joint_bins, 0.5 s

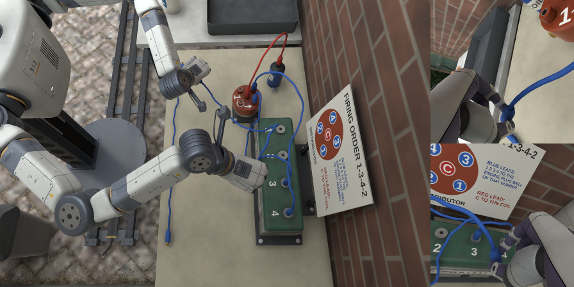R joints 85 42 -60 70 54 -77 47, 739 -333 277, 15 15 -98, 93 -37 8, 3, tips 18 34 124, 16 60 125, 6 45 63, -10 43 56, -22 42 51. L joints 98 0 -110 75 72 -112 107, 571 57 128, -19 37 -91, -72 -68 -13, 4, tips 15 -32 124, 16 -58 125, 6 -44 64, -10 -41 57, -21 -41 52. Torso joints 622. Base. Camera 666 -543 1031, -3 36 -93, 100 0 -3

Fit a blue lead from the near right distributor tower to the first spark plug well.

116 106 138 113 128 156 165 0 127 127 128 128 128 128 128 128 128 128 128 128 128 128 128 144 143 152 153 117 135 206 0 128 128 128 128 128 128 128 127 128 128 126 127 128 128 128 128 128 128 128
